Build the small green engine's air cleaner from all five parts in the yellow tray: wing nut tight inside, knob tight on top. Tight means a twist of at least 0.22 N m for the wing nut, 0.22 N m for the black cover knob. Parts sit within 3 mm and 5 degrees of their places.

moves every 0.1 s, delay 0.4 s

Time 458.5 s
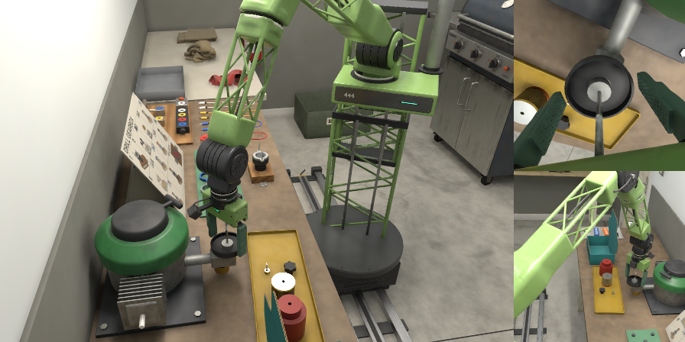C533 R481685451500600500427500568095e520528505

R517457490500500500496
R523471486
R530488482500500500494
R536506477
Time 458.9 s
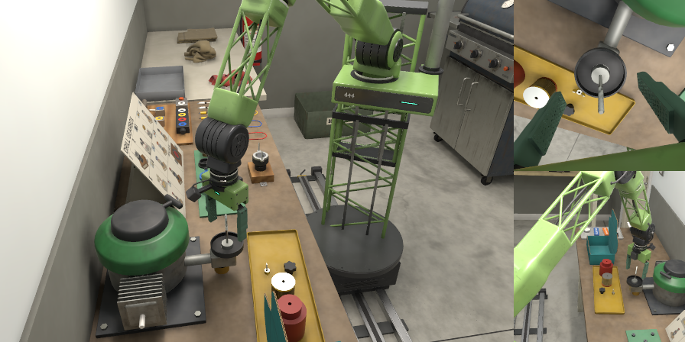C533 R482670450500600500427500568093e524517510

R540519475500500500495
R539529476
R535537479500500499497
R529544482
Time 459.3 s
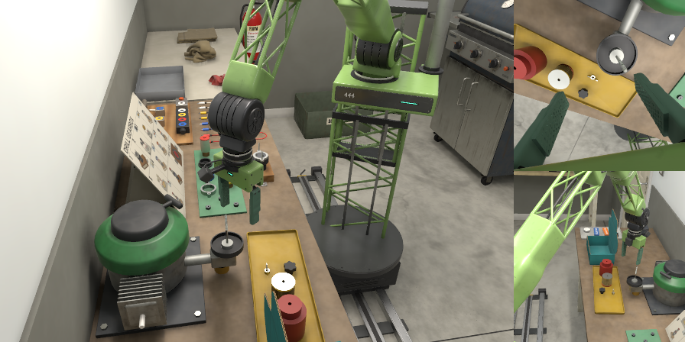C533 R491657444500600500427500569083e534508511

R523548486500500500500
R515550491
R509546494
R504535497
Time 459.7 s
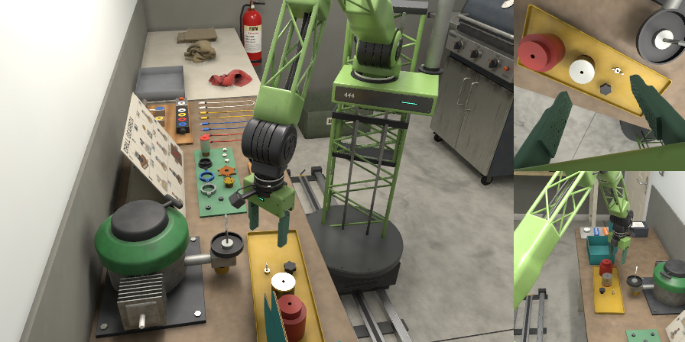C533 R508668434500600500427500568075e542516500

R502521499
hold
R499502500
hold
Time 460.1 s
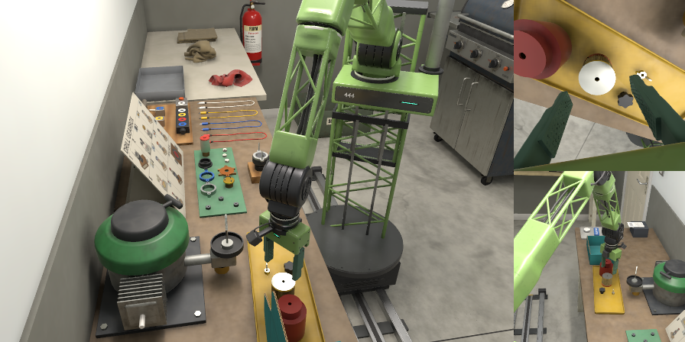C533 R515689430500600500427500569075e543531490

R500500500
R500501500
R500505500
R500511500
